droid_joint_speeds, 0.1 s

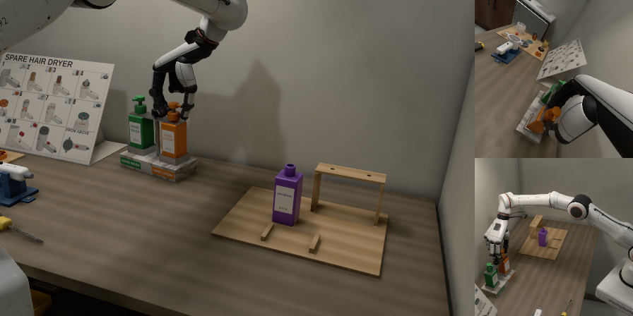R joints -15 59 46 10 94 -127, 712 313 1001, 0 0 -100, -26 97 0, 39, tips 21 36 176, 34 96 178, 9 96 178, -14 57 94, -30 55 84. Torso joints 583. Base. Camera 61 -552 1306, 67 65 -37, 71 -71 4

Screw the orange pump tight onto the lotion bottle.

[0.00, 0.00, 0.00, 0.00, 0.00, 0.00, 0.78, 0.000, 0.000, 0.000, 0.000, 0.000, 0.000, 0.000, 0.000, 0.000, 0.000, 0.000, 0.000, 0.000, 0.000, 0.000, 0.000, 0.000, 0.000, 0.00]
